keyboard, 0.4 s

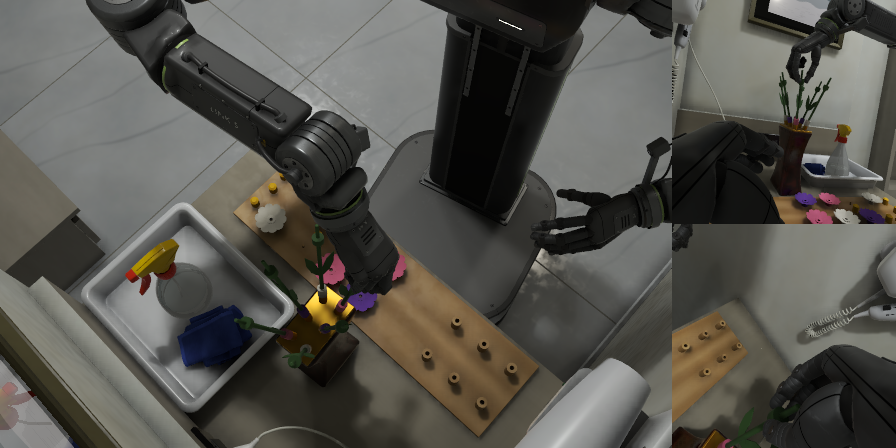R -23 843 286, -25 97 -7, 75 15 -64, 9, tips 14 32 103, 19 53 105, 3 53 104, -8 33 56, -18 33 50. L 254 987 419, -82 47 33, 53 40 75, 81, tips 13 11 103, 17 -89 104, 3 -90 106, -11 -90 102, -24 -88 86. Base. Camera 1912, -6 92 38, 100 6 0

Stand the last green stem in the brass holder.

R> z4 thumb 0 -10 3 index 0 7 1 middle -1 7 2
